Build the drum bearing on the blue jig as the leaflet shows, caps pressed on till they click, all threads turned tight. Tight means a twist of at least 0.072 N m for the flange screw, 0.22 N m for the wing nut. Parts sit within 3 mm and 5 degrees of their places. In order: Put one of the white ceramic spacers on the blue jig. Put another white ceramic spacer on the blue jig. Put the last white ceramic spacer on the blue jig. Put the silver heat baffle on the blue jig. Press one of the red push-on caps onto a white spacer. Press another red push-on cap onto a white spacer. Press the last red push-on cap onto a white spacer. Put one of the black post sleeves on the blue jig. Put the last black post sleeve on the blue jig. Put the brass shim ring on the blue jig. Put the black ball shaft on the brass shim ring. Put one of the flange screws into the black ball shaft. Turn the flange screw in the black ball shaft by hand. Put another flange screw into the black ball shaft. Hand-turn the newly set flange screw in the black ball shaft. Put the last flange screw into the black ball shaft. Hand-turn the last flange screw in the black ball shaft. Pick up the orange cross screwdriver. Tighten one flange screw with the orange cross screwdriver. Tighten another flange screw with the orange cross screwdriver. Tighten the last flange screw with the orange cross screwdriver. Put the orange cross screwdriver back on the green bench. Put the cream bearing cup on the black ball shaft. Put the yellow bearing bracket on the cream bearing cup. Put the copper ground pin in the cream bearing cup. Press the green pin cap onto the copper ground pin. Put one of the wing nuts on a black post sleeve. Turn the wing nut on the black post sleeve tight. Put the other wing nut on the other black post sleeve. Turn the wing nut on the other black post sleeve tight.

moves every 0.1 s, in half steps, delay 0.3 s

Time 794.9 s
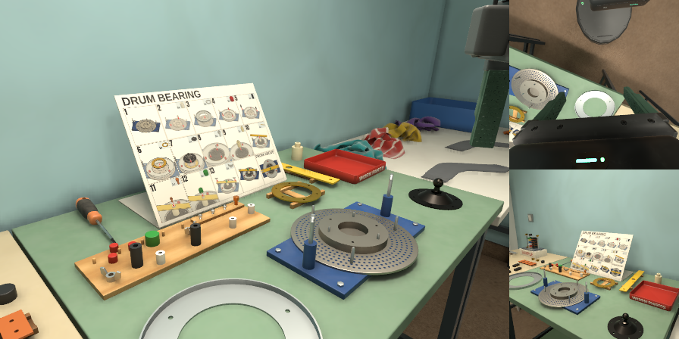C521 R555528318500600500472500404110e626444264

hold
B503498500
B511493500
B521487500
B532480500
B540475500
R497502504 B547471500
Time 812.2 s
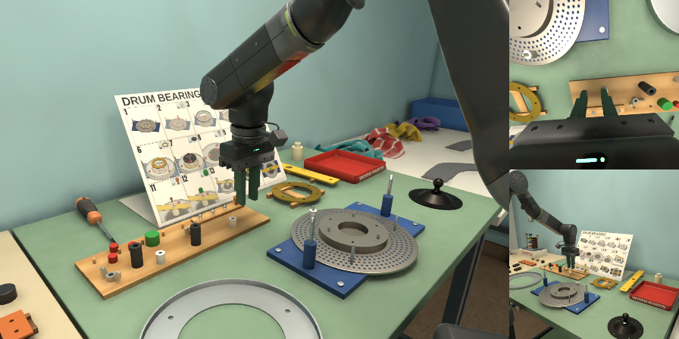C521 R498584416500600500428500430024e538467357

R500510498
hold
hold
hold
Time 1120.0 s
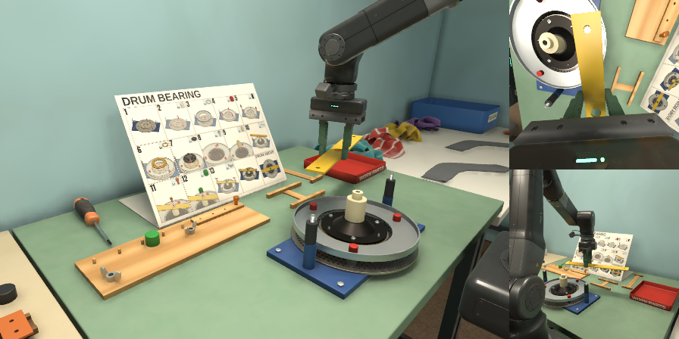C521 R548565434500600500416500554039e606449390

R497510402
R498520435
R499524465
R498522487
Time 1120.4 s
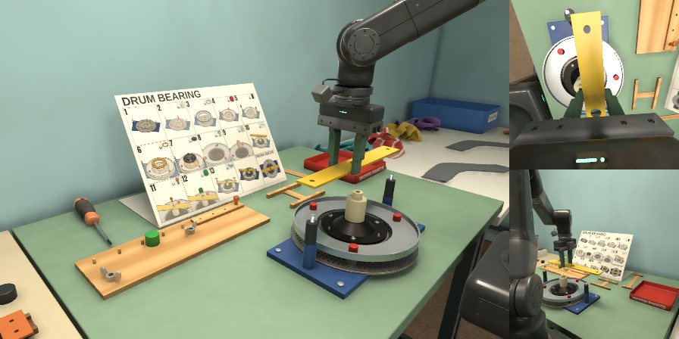C521 R547564408500600500430500572039e613446380

R500512498
R502504500
hold
hold
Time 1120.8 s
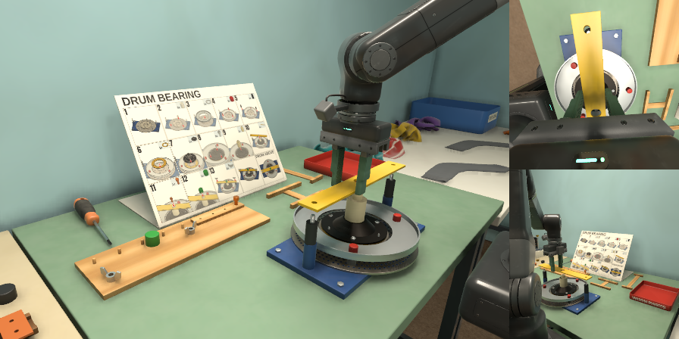C521 R546569398500600500430500572039e611447378

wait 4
R504498503
hold
R502496500
hold
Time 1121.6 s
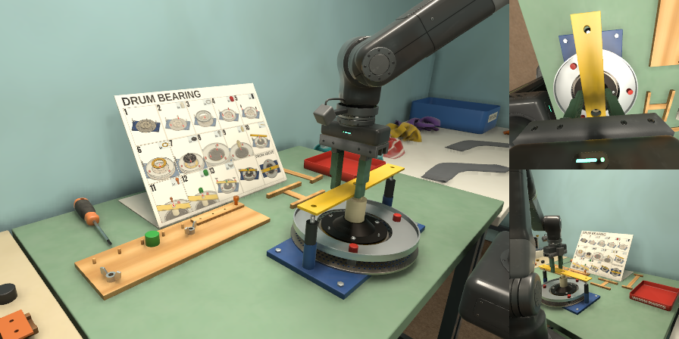C521 R546570398500600500430500571039e610447378

hold
hold
hold
hold
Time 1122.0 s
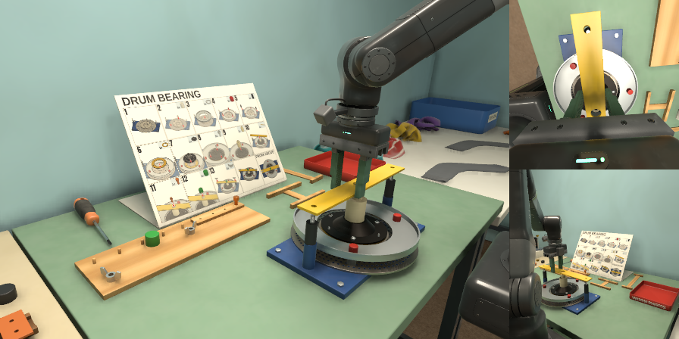C521 R546570398500600500430500571039e610447378

R502498500
R504500501
R504502503
R502504502
R502506500
R502506500
R502504500
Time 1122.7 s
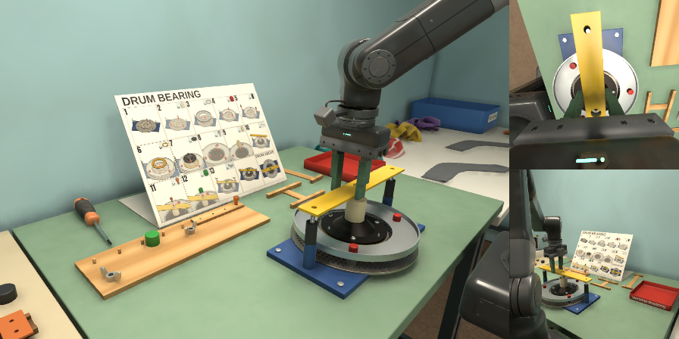C521 R547571399500600500430500571039e610447378

R502504500
R502506500
R502506500
R502506500
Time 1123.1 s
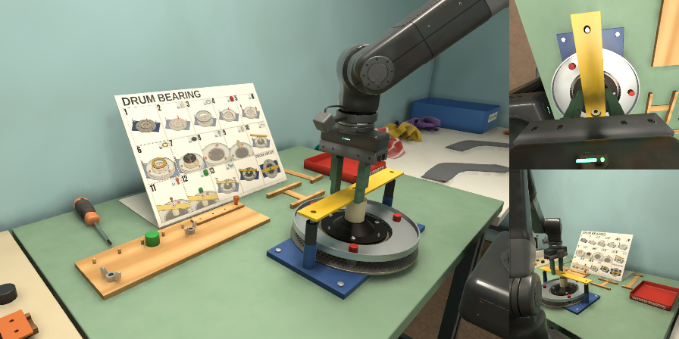C521 R547573398500600500430500572039e608448378

R502506500
R502506500
R502506500
hold
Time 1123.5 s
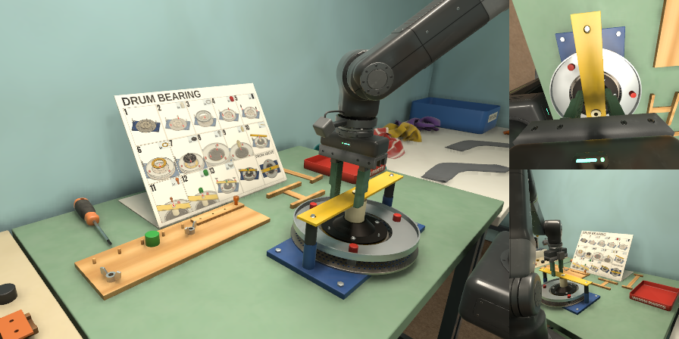C521 R547575398500600500430500571039e606448378

R502500500
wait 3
R502502500500500500510
R502502500500500500508
hold
hold
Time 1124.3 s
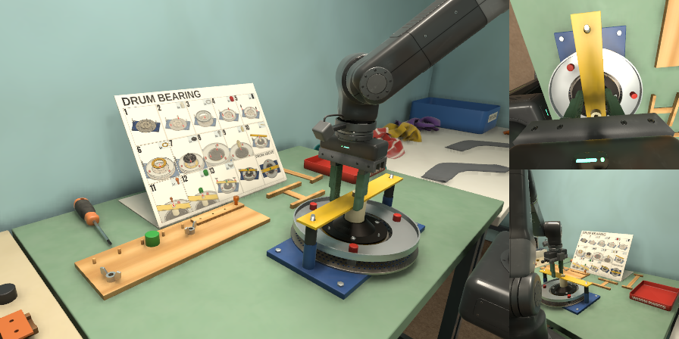C521 R547576398500600500430500572039e605449379

R502496500
R500478502
R495460505500496500500
R476460520500478500500
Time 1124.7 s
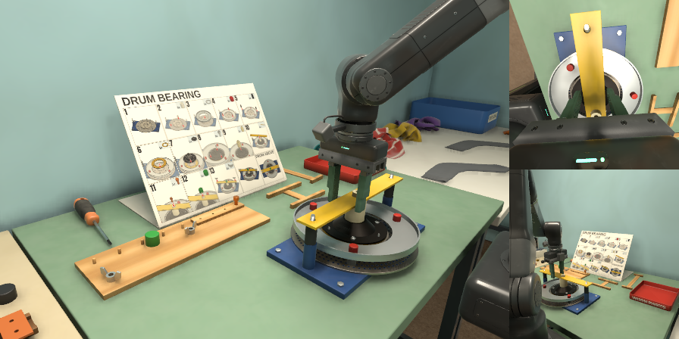C521 R547577398500600500430500572047e605449379

R452470538500458500477
R428484555500440500500
R414498567500426500500
R409510570500422500500
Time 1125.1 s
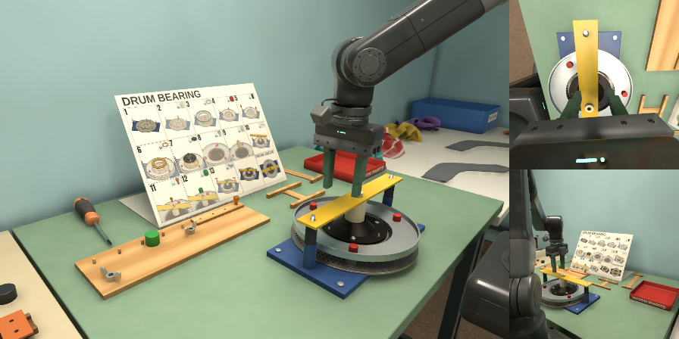C521 R543569401500600500422500563037e608448379

R411516570500422500500
R413522569500422502500
R413528569500424502500
R414534567502426502500
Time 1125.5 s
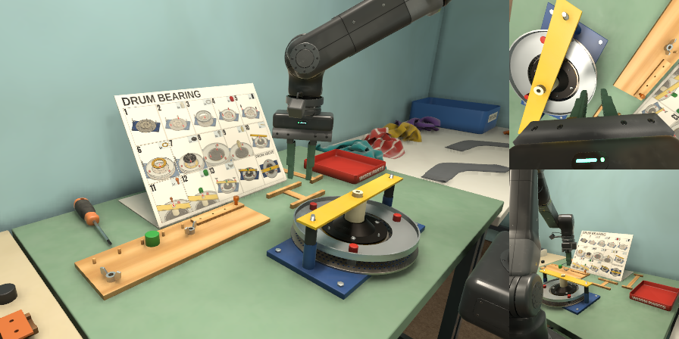C521 R524570416501600500401501513024e593453385

R419538564502428502500
R431542554502438500500
R447546543500450500500
R468540527500468502500
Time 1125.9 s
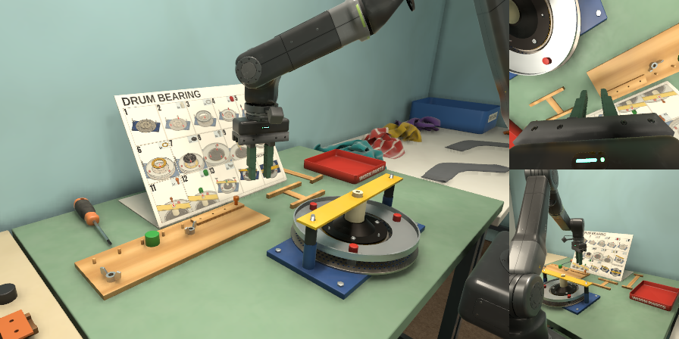C521 R504576431500600500410500457024e575465394

R488530512502486502500
R498520502502496502500
R500514500
R502506500
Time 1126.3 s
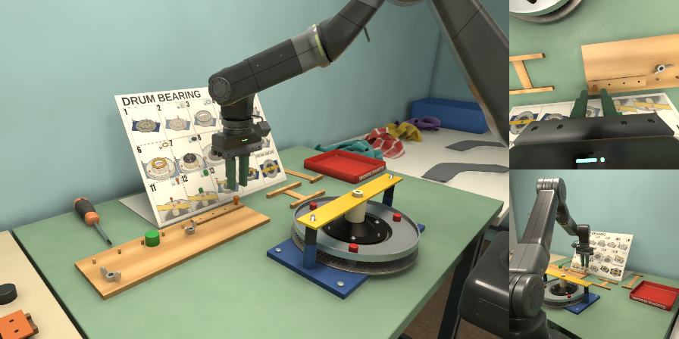C521 R494586439501600500428500431024e562477400

hold
hold
hold
hold
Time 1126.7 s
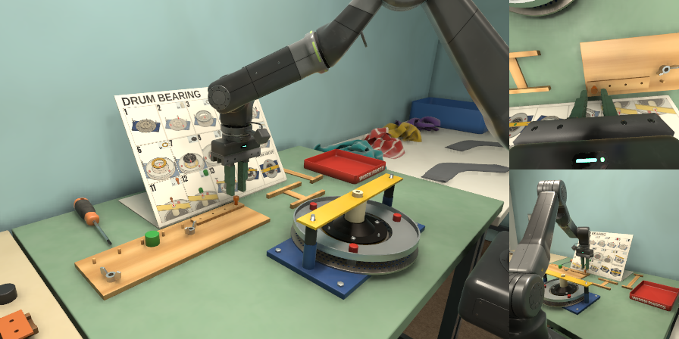C521 R494589439500600500428500430024e561479401

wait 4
R494476509
R486452518
R481434523
R479428524
R479434523
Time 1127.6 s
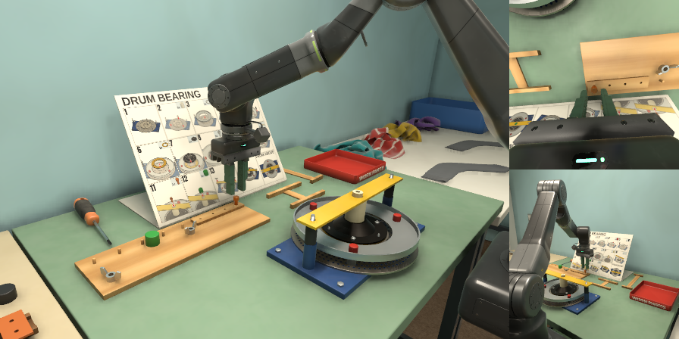C521 R493587440500600500428500430024e561478401

R484446519
R492468511
hold
hold
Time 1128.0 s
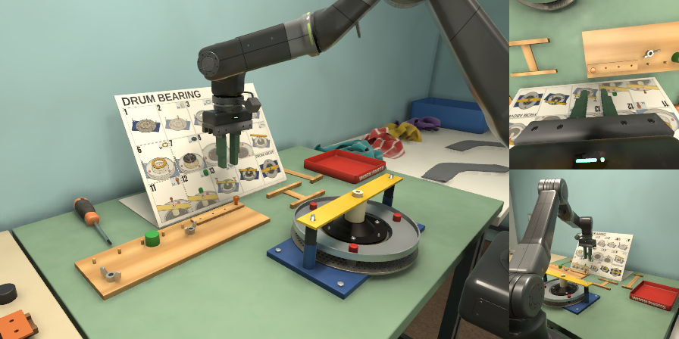C521 R488573445500600500428500430024e562478402

hold
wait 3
R507498495
R512502488
R522526480
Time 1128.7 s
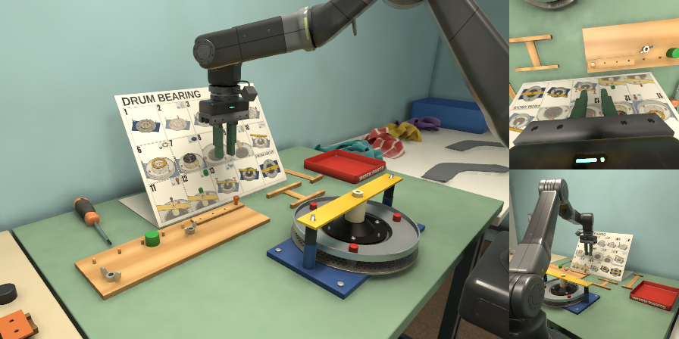C521 R487569446500600500428500430024e562478403

R530554473
R527566475
R520564479
R513552486
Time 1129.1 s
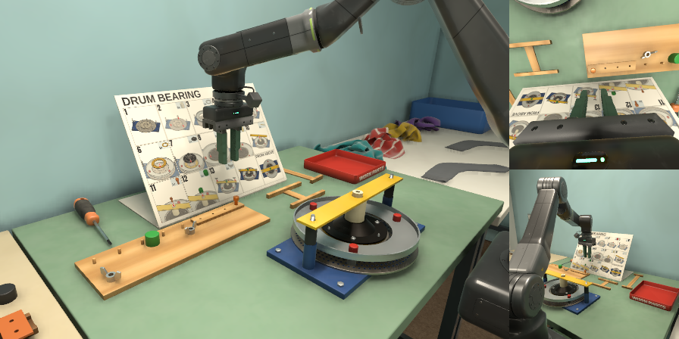C521 R490573443500600500428500430024e563476401

R507534493
R504520499
R504512501
hold
